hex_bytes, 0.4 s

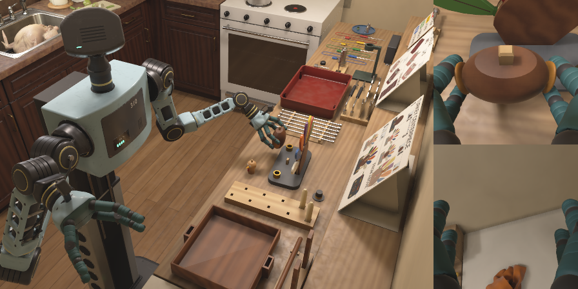R -195 618 488, 76 24 -60, -64 12 -76, 112, tips 19 -66 131, 19 66 131, -19 66 131, -19 -66 131. L 246 1062 1395, 73 61 -32, -40 0 -92, 87, tips 19 51 131, 19 -52 132, -19 -52 131, -19 52 132. Base. Camera 1168, 0 62 79, 100 1 0

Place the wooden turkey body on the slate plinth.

7FF8078048008008000008008008008008008008008008008008008009209D79EA80D7EC7FF5AD800800800800800800800800800800800800800800800
